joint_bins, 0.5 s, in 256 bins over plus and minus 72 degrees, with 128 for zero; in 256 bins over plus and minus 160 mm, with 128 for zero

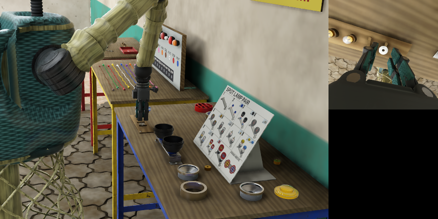R joints 126 -11 39 108 -52 -32 93, 568 174 62, 0 1 -100, -22 -97 0, 37. Torso joints 714. Base. Camera -313 -1633 751, 46 83 -31, 88 -48 3

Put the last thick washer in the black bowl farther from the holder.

125 125 125 127 127 132 129 84 128 128 128 128
